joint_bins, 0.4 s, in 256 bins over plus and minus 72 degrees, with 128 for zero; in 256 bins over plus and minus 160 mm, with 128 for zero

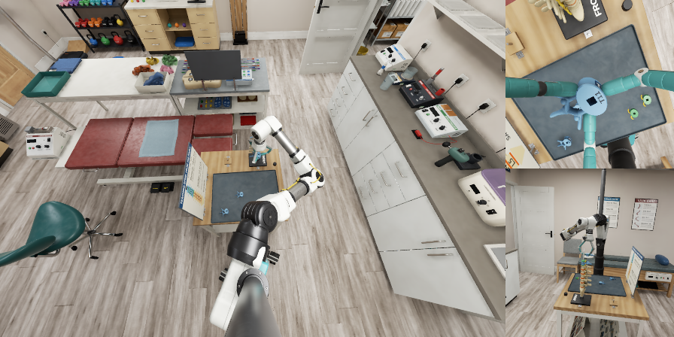R joints -50 47 78 113 -114 112 6, 170 -628 1105, 5 -10 -99, -86 50 -9, 29, tips 0 -21 166, 18 11 167, -18 10 167. Torso joints 524. Base. Head -69 61. Camera -7 -73 2030, 17 -44 -88, -94 -35 0

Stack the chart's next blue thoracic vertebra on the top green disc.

121 145 145 110 133 134 127 21 128 128 128 128 128 128 128 128 128 128 128 128 128 128 128
